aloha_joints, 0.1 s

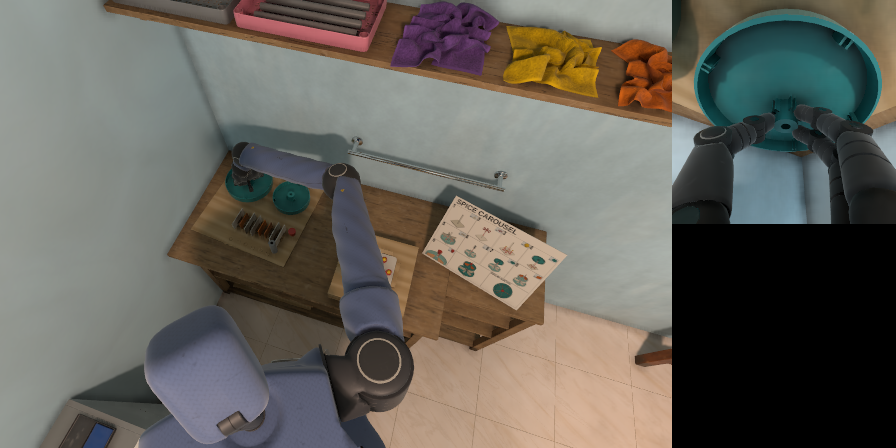R joints 79 12 -100 60 -54 -23 42, 1059 0 50, 46 2 -89, -3 100 0, 22, tips 0 -22 176, 15 22 177, -15 23 178. Torso joints 737. Base. Camera 25 -134 1371, 46 -13 -88, -27 -96 0
[1.384, 0.210, -1.739, 1.041, -0.941, -0.394, 0.725, 0.15, 0.000, -0.022, 0.176, 0.015, 0.022, 0.177, -0.015, 0.023, 0.178, 0.737, 0.000, 0.000, 0.000]

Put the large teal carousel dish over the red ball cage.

[1.393, 0.216, -1.732, 1.057, -0.956, -0.399, 0.734, 0.05, 0.000, -0.008, 0.170, 0.015, 0.012, 0.174, -0.015, 0.012, 0.174, 0.737, 0.000, 0.000, 0.000]
